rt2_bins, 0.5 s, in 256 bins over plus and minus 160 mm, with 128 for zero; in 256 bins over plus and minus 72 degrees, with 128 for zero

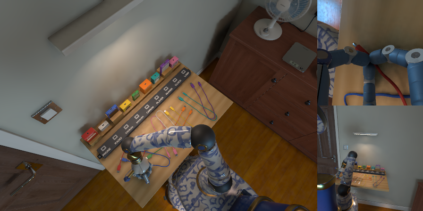R 326 231 12, -54 19 -82, 77 -28 -58, 3, tips 0 -9 130, 8 3 132, -9 4 132. Base. Camera 263 214 1052, 26 -29 -92, -73 -68 0

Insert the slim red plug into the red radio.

0 128 128 154 128 128 128 255 128 131 127 125 126 126 131 126 126 128 128 128
